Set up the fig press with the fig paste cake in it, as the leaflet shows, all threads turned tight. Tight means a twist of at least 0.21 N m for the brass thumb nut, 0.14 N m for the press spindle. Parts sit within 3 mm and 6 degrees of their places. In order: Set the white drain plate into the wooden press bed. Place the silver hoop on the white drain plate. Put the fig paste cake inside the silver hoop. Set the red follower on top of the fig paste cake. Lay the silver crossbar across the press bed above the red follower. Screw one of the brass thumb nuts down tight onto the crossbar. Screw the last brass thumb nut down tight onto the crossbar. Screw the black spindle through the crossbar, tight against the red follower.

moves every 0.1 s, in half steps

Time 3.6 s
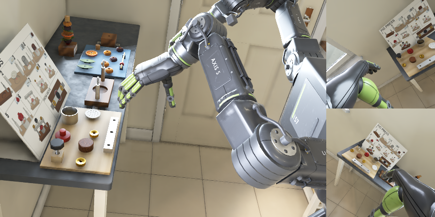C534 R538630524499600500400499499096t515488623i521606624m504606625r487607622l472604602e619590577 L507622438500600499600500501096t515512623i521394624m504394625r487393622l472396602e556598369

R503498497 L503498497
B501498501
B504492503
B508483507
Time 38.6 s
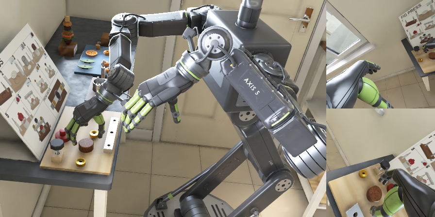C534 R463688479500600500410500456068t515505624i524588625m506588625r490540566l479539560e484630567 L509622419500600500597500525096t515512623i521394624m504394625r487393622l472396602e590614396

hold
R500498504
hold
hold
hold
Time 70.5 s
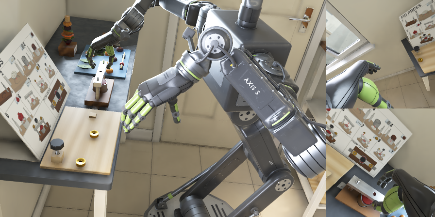C534 R462669566500600500400500501040t515519625i524574625m507574625r490540566l479540559e509618640 L509622419500600500597500525096t515512623i521394624m504394625r487393622l472396602e590614396

R500482500
hold
hold
hold
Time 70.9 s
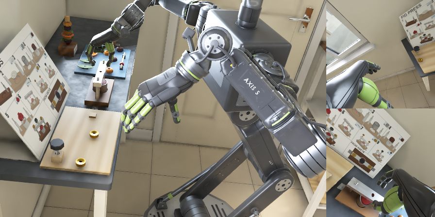C534 R462667566500600500400500501040t515519625i524574625m507574625r490540566l478539560e508617640 L509622419500600500597500525096t515512623i521394624m504394625r487393622l472396602e590614396

Ri499501500m500499500
Rt500494501i498508502m499491495
Rt500483501i495519501m498475479
R502498502t501474499i494524499m499473464
Rt500475497i494522496m501481459
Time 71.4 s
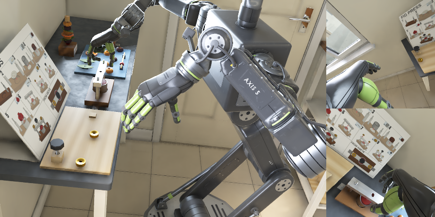C534 R462667566500600500400500501052t515504626i520592627m505550604r490540566l478539560e509617640 L509622419500600500597500525096t515512623i521394624m504394625r487393622l472396602e590614396

Ri496514497m501493474
Rt500492498m501498486
Rm500500494
hold
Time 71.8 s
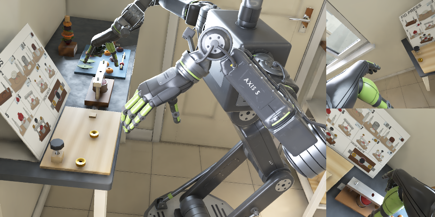C534 R462667566500600500400500501072t515488623i516606624m506543576r490540566l478539560e509617640 L509622419500600500597500525096t515512623i521394624m504394625r487393622l472396602e590614396

hold
R502526498t500513502i499493502
R501552494t500518502i499488502
R502548480500496500500t500516501
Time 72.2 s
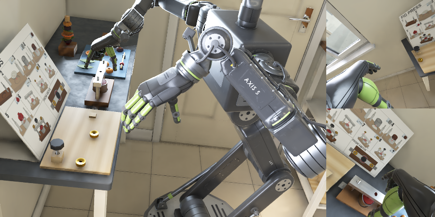C534 R462671566500600500400500501064t515494624i515602625m506544574r490540566l478539560e508619640 L509622419500600500597500525096t515512623i521394624m504394625r487393622l472396602e590614396

R505524465500494500500t500512500i500488500
R505494447500492500500t500513500i500490500
R506472431500490502500t500513500i500490500
R506476413500488502500t500506500i500489500e446486436
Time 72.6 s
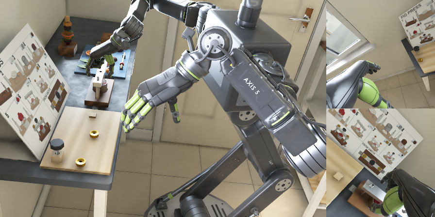C534 R463674556500600500400500496038t515512625i515587626m506544574r490540566l478539560e500620632 L509622419500600500597500525096t515512623i521394624m504394625r487393622l472396602e590614396

R506492403500486500500t500503500i500490500e441492421
R505508399500484500500t500502500i500496500e448502416
R505522401500484500500i500496500e452508414
R508532403500484500500i500495499
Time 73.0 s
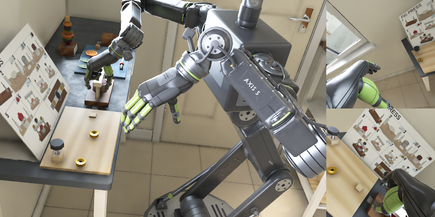C534 R464674535500600500401500485028t515518624i515578626m506544574r490540566l478539560e488620613 L509622419500600500597500525096t515512623i521394624m504394625r487393622l472396602e590614396

R507530401498484502500t501508499i501488498m501500498r500501498l501500498
R507532401498484502500t500501500i500499500m501500500r500501500l501500500
R508532403500486500500t500499500r500500501
R506534407500486500500m500500501l500500501
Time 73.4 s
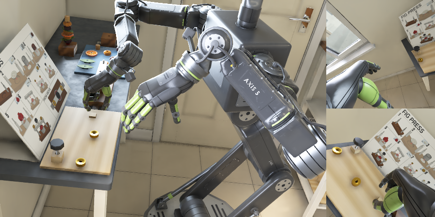C534 R466683509500600501404500472022t515521624i515573625m507544574r490541566l479539559e483624592 L509622419500600500597500525096t515512623i521394624m504394625r487393622l472396602e590614396

R505532415498486500500
R505532441498490500500
R503530468498494502500
R503518490
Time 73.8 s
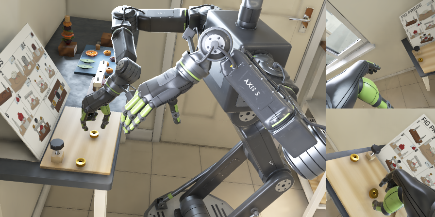C534 R467691495500600501407500464025t515519624i515574626m507544574r490540566l479539560e482629580 L509622418500600500597500525096t515512623i521394624m504394625r487393622l472396602e590614396

hold
R500498504
hold
hold
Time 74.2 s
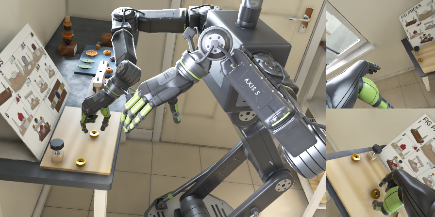C534 R467691495499600500407499464025t515519624i515574626m507544574r490540566l479539560e482629580 L509622419500600500597500525096t515512623i521394624m504394625r487393622l472396602e590614396

R500508502
R498518504
R500520504
R500514504
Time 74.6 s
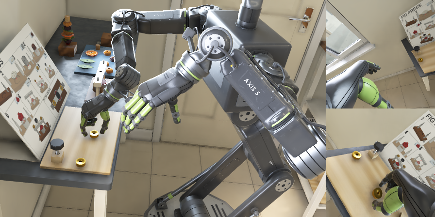C534 R466695495499600500407500464025t515519624i515574626m507544574r490540566l479539560e483631580 L509622419500600500597500525096t515512623i521394624m504394625r487393622l472396602e590614396

R500506502
hold
R502498502
hold
Rt500506500i500494500
hold
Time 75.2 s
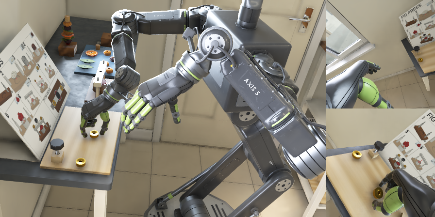C534 R466696495499600500407499464024t515520624i515573626m507544574r490540566l479539560e483632579 L509622419500600500597500525096t515512623i521394624m504394625r487393622l472396602e590614396

Ri500494500
Rt500505500i500494500
Ri500494500
Rt500501500i500494500
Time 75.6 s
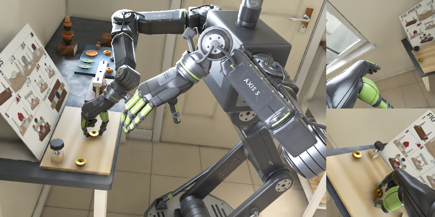C534 R466696495499600500407499464015t515525625i515567626m507544574r490540566l479539560e483632579 L509622419500600500597500525096t515512623i521394624m504394625r487393622l472396602e590614396

Rt500504499i500495499r500500499
Rt501509498i502491497m500500497r500500497l500500498
Rt501515496i502488496l501500497
Rm500500497r500500497
Rt501515496i501487496m500500497r500500497l501501497
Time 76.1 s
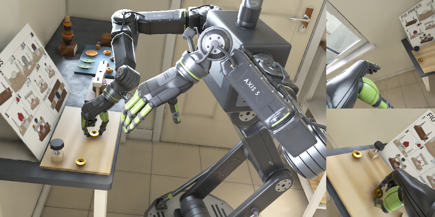C534 R466696495499600500407499464013t515526624i515565625m507544571r490540564l479539557e483632579 L509622419500600500597500525096t515512623i521394624m504394625r487393622l472396602e590614396

Rt501514497m500500497r500500497
Rt501513497m500500497r500500497l500500498
R502494504m500500497r500500497l500500498
R501478510500498500500
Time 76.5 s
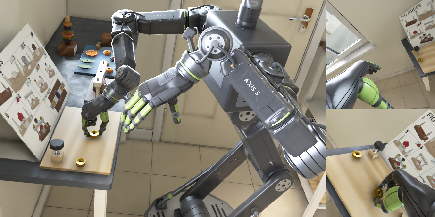C534 R466696495499600500407500464013t515526624i515565625m507544568r490540560l479540554e483632580 L509622419500600500597500525096t515512623i521394624m504394625r487393622l472396602e590614396

R500460520500496500500t501514497m500500497r500501497l500501498
R498454546500492500500
R499454574500488498500m500500497l500501498
R496452591500486498500
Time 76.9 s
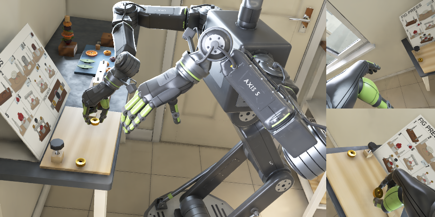C534 R466687504500600500409500459013t515526624i515565625m507544564r490541557l478541552e483626591 L509622418500600500597500525096t515512623i521394624m504394625r487393622l472396602e590614396

R496450595500484500500m500501498r500501499l500501499
R496452595500484500500
R496452595500484498500
R496452595500484498500r499502499
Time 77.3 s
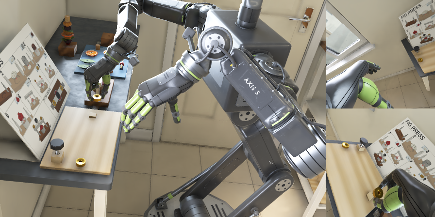C534 R464676525499600500415499448014t515526624i515565625m507545563r490542556l478542551e489619615 L509622419500600500597500525096t515512623i521394624m504394625r487393622l472396602e590614396

R496452595500484498500
R496456591500484500500
R495462581500486500500
R497482558502490500500
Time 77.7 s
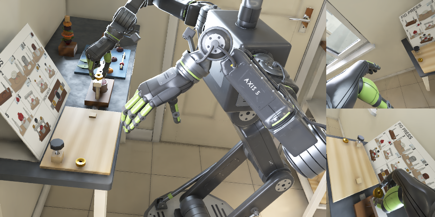C534 R462667545499600499421499439014t515526624i515565625m507545563r490543556l478542551e502616634 L509622419500600500597500525096t515512623i521394624m504394625r487393622l472396602e590614396

R499502536502494498500
R499508516
hold
hold
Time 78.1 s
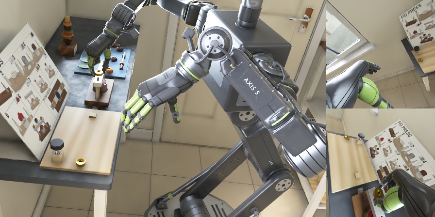C534 R462668549500600500423500436014t515526624i515565625m507545563r490543556l478542551e506616638 L509622419500600500597500525096t515512623i521394624m504394625r487393622l472396602e590614396

hold
hold
hold
hold
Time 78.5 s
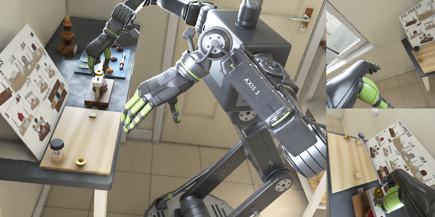C534 R462668549500600500423500436014t515526624i515565625m507545563r490543556l478542551e506616638 L509622419500600500597500525096t515512623i521394624m504394625r487393622l472396602e590614396

R498502498
R496504498
R500506500
R502506502
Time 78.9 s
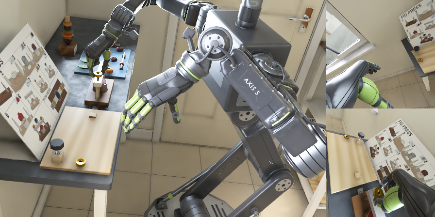C534 R461669549500600500423500437014t515526624i515565625m507545563r490543556l478542551e505617637 L509622419500600500597500525096t515512623i521394624m504394625r487393622l472396602e590614396

R502506502
R502506502
R502506500
R502506500
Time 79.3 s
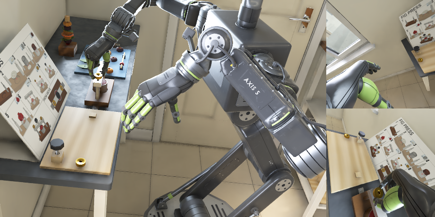C534 R461671549500600500423500437014t515526624i515565625m507545563r490543556l478542551e505617637 L509622419500600500597500525096t515512623i521394624m504394625r487393622l472396602e590614396

R502504502
R502502502
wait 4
R502500500
hold
R502498502
hold
R502498500
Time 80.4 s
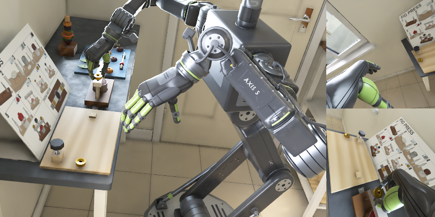C534 R461672549500600500423500437014t515526624i515565625m507545563r490543556l478542551e505618637 L509622419500600500597500525096t515512623i521394624m504394625r487393622l472396602e590614396

Rt500514496
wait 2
R502498500498522502500
R502498502500548502500
R502498502500574500500
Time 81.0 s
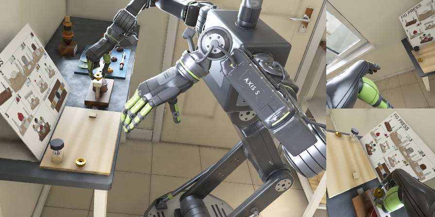C534 R461672549500600500413500451014t513526624i515565625m507545563r490543556l478542551e503618635 L509622419500600500597500525096t515512623i521394624m504394625r487393622l472396602e590614396

R500496502500594500500
R500496502500606502500
R498496502500612504500
R498496502500612502500t503514497e445484400
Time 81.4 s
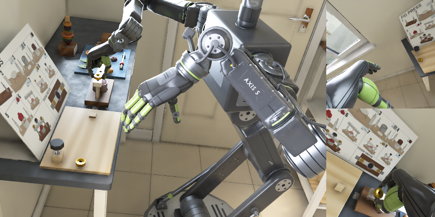C534 R462672549500600499403500525014t513526624i515565625m507545562r490543556l478542551e492619620 L509622419500600500597500525096t515512623i521394624m504394625r487393622l472396602e590614396

R498496502502612500500e455444396
R498494504502612502500e469418396
R498494504502612502500t505515497i502488497e483412401
R496494504502614502500e491444418
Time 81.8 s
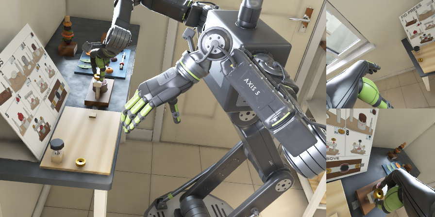C534 R462672549500600500454500589014t512525624i515564625m507545562r490543556l478542551e485605598 L509622419500600500597500525096t515512623i521394624m504394625r487393622l472396602e590614396

R496492504500614502500
R496494504498614502500
R496494504498612502500t507515496
R496494504498612502500e495516488
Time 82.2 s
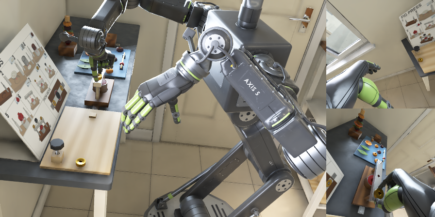C534 R462672549500600501536499593014t511526624i515565626m507545562r490543556l478542551e483606589 L509622419500600500597500525096t515512623i521394624m504394625r487393622l472396602e590614396

R496494504498612502500
R498494504498614502500
R498496504498614502500
R498496504498614502500
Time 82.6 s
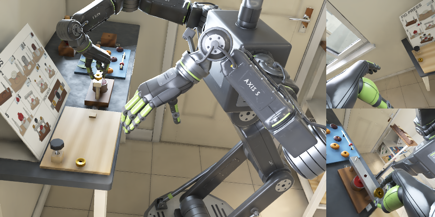C534 R462672549500600501594499535013t514528624i515567626m507545562r490543556l478542551e483610593 L509622418500600500597500525096t515512623i521394624m504394625r487393622l472396602e590614396

R499496506496614502500
R499496506496612502500e523500580
R498496504498614502500
R498496504498614502500t504512497
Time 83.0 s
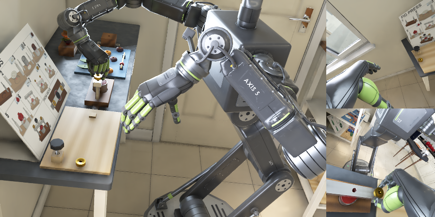C534 R462672549501600501593500463013t515528624i515567626m507545562r490543556l478542551e487611609 L509622419500600500597500525096t515512623i521394624m504394625r487393622l472396602e590614396

R500498504496614504500
R500498504498614504500e556484589
R500498504498612502500
R500498504496600502500
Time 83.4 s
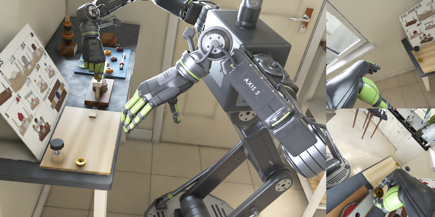C534 R462672549500600501533501406013t516528624i515567626m507545562r490543556l478542551e498608628 L509622419500600500597500525096t515512623i521394624m504394625r487393622l472396602e590614396

R500496504496584502500
R500496504498574502500
R500496504498548502500
hold
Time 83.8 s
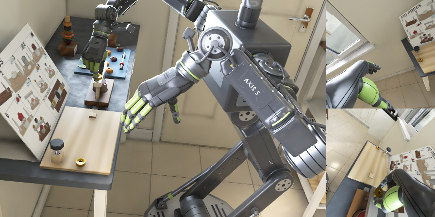C534 R461671549500600500473500404013t516528624i515567626m507545562r490543556l478542551e505603634 L509622419500600500597500525096t515512623i521394624m504394625r487393622l472396602e590614396

hold
Rt501511497i502485496
Rt501509498i502488497
R500498504500494500500t500503499i500495499
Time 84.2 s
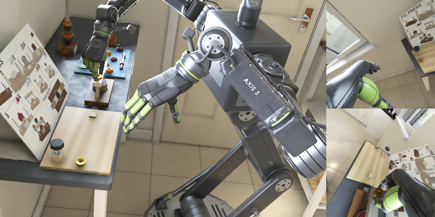C534 R461671549500600499472500404013t516528624i515567626m507545562r490543556l478542551e505603634 L509622419500600500597500525096t515512623i521394624m504394625r487393622l472396602e590614396

R500498504500482500500t500499500i500501500
R500498502500454500500t500497500i500503500
R500498502500426500500t500495500i501504500
R500498502500406500500t500494500i501505499m500499505r500499502l500500502
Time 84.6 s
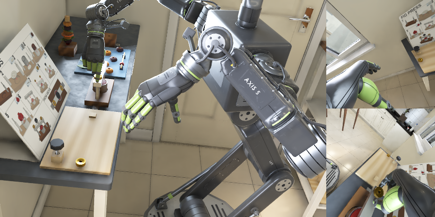C534 R461671549500600500513500401019t516524624i515571626m507545563r490543556l478542551e501607631 L509622419500600500597500525096t515512623i521394624m504394625r487393622l472396602e590614396

R500496502498396498500t499497500m500498507r500498506l500499504
R500496500498390498500i500501499m500498508r500499504l501497504
R500496500500388500500t499500500m499500506r501497504l501498505
R500496502500388500500m499501505r501498504l500500503
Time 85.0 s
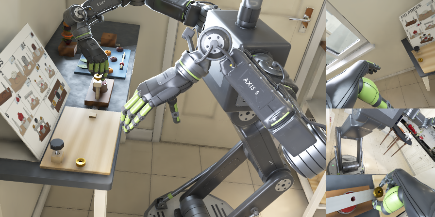C534 R461671549500600499582499443021t516522624i515573625m506543572r490540562l478539556e490611615 L509622419500600500597500525096t515512623i521394624m504394625r487393622l472396602e590614396

R500496504502390500500l500500503e462496405
R500498504502390500500r500500502
R500496504502388500500r499501502l501499502e479484416
R500496504502388500500e487466423
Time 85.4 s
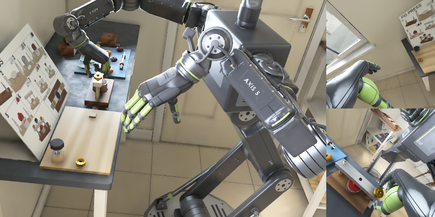C534 R462671549501600499599499513022t515522624i515573625m506544574r490540564l478539559e484610597 L509622419500600500597500525096t515512623i521394624m504394625r487393622l472396602e590614396

R498496504502390502500
R500498504502390500500
R500498504502390500500
R500498504502390500500
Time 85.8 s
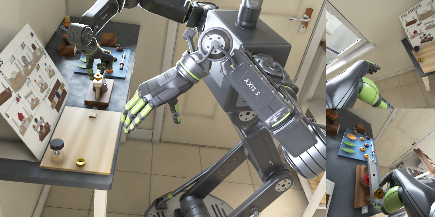C534 R461671549500600500547500588022t515522624i515573625m506544574r490540566l479539560e484605588 L509622418500600500597500525096t515512623i521394624m504394625r487393622l472396602e590614396

R500498504500390500500
R500498504500390498500e510470519
R502498504502390498500
R502498502500392498500
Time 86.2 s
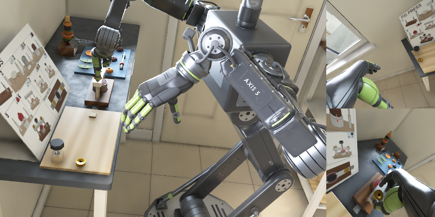C534 R461671549500600501465499594022t516521624i515573625m506544574r490540566l479539560e486599593 L509622419500600500597500525096t515512623i521394624m504394625r487393622l472396602e590614396

R502500502500392498500
R502500504500390498500
R502500504500390498500e533490583
R502500502500390498500t499500500
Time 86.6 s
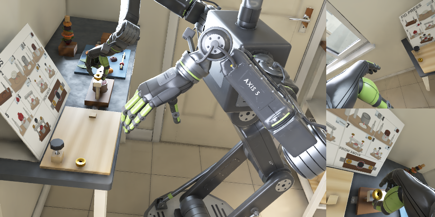C534 R461671549500600501407500536022t516521624i515573625m506544574r490540566l479539560e491596609 L509622419500600500597500525096t515512623i521394624m504394625r487393622l472396602e590614396

R502500502500390498500
R502500502498394498500
R502500502498398498500e553518582
R502498502498410498500
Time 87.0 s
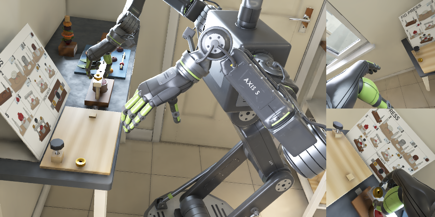C534 R462671549500600501409500459022t515521624i515573625m506544574r490540566l479539560e501599629 L509622419500600500597500525096t515512623i521394624m504394625r487393622l472396602e590614396

R500498502498424498500
R500500502498432498500
R498498502498446500500
hold
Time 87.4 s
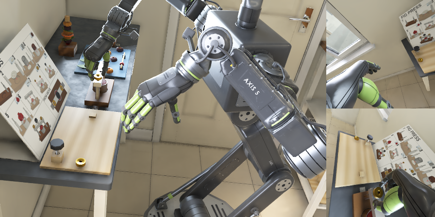C534 R461671549500600500435499424022t515521624i515573625m506544574r490540566l479539560e506601635 L509622419500600500597500525096t515512623i521394624m504394625r487393622l472396602e590614396

R500498502500494500500
hold
hold
Rt500504500i500497500
R502498500500502500500
